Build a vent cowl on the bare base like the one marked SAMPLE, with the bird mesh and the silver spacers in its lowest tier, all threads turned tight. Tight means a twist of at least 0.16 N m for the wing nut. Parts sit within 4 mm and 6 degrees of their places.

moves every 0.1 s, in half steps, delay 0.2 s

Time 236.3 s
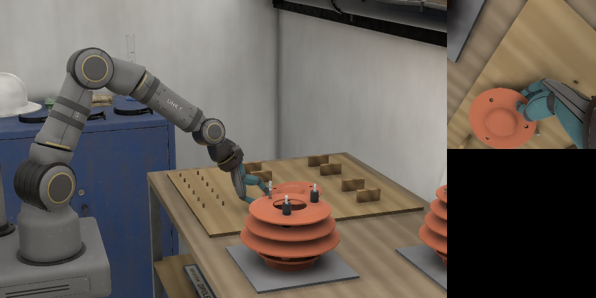C517 R528647644594530513470595496000t516546598i521558606m505555606e428565621

Rt503515490i499492499
hold
hold
R501496498500500494500
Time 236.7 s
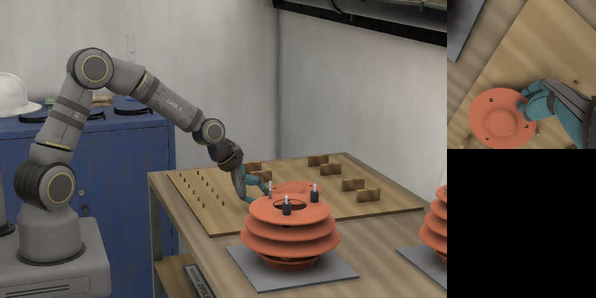C517 R528647644594530513470595496000t516547598i521559606m505555606e428565621

R501488498502500488500
R501480498502500480500
R501472498503500478500
R499464502504500480500
R496458511502498486500
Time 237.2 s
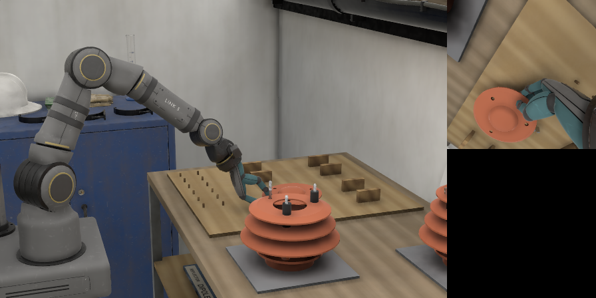C517 R528645644596525514475597496000t516548597i521558606m506557606e427565622

R486464537502496492500
R475478570501494496500
R462490603501492498500t502512491
R455496626499490497500
